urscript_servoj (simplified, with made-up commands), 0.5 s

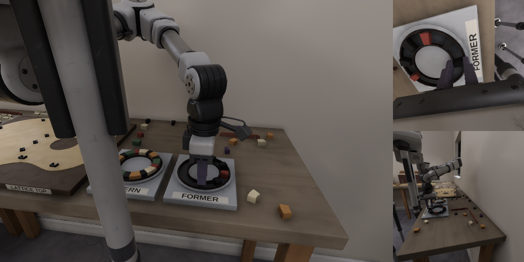R joints 26 108 101 137 86 70 -55, 229 -330 911, 1 -1 -100, -96 27 -1, 19. Torso joints 673. Base. Camera -157 -253 1220, 89 -14 -44, -14 -99 2
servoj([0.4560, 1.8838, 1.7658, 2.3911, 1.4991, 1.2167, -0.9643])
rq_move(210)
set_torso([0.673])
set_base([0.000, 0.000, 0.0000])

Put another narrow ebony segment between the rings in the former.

servoj([0.4636, 1.8744, 1.7859, 2.3885, 1.5196, 1.2102, -0.9700])
rq_move(255)
